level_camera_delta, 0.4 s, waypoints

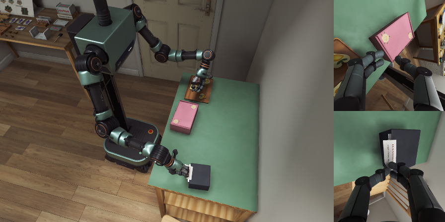R 62 1156 460, 52 85 -8, 84 -53 -14, 0, tips 0 -6 144, 12 6 146, -12 6 146. L 159 1102 1018, -35 76 -54, -68 -61 -41, 24, tips 0 21 145, 12 -20 147, -12 -20 147. Base. Camera 1261, -2 79 61, 100 3 0

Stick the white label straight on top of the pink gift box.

R508455545499506519500t500522487i500484491m500482490 L500500500500500500501t500500500i500500500m500499500 B500500500
